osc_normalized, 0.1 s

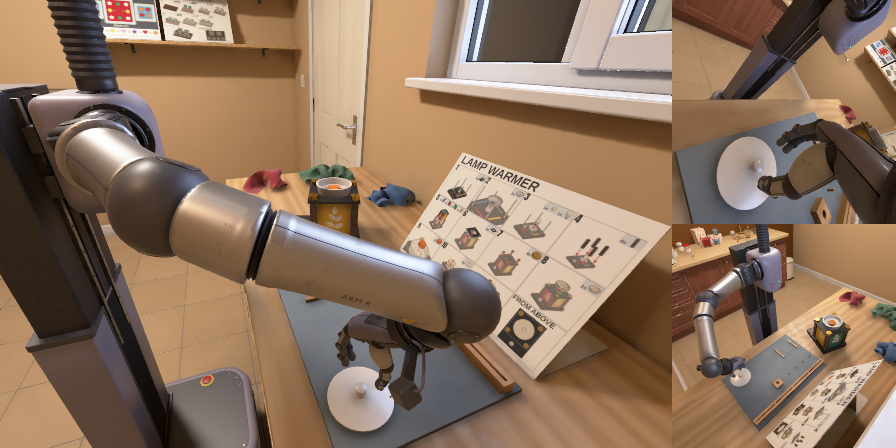R 379 -464 77, 0 0 -100, -42 91 1, 44, tips 13 11 105, 20 67 106, 5 67 106, -8 34 56. Base. Camera 232 -715 458, 33 82 -47, 93 -36 2

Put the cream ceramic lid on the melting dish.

[-0.002, 0.004, -0.054, 0.000, 0.000, 0.000, 0.16, 0.000, 0.000, 0.000, 0.000, 0.000, 0.000, 0.000, 0.000, 0.000, 0.000, 0.000, 0.000, 0.000, 0.000, 0.000]
